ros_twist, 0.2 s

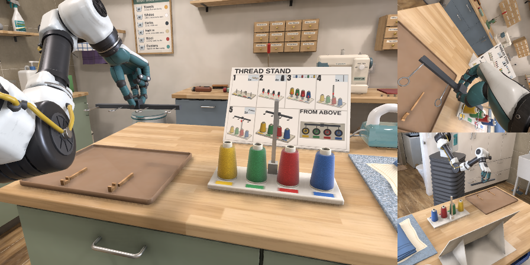R 542 -403 209, -13 -22 -97, 86 -50 0, 18, tips 15 30 125, 23 63 125, 6 62 125, -10 42 56, -22 42 51. Base. Camera -147 -407 317, 94 -22 -28, -23 -97 -2

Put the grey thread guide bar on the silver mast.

twist: {linear: {x: -0.066, y: -0.223, z: 0.038}, angular: {x: 0.00, y: 0.00, z: 0.00}}
gripper: {position: 0.003}
thumb: {thumb_x: 0.000, thumb_y: 0.000, thumb_z: 0.000}
index: {index_x: 0.000, index_y: 0.000, index_z: 0.000}
middle: {middle_x: 0.000, middle_y: 0.000, middle_z: 0.000}
ring: {ring_x: 0.000, ring_y: 0.000, ring_z: 0.000}
little: {little_x: 0.000, little_y: 0.000, little_z: 0.000}
cmd_vel: {linear: {x: 0.000, y: 0.000}, angular: {z: 0.00}}
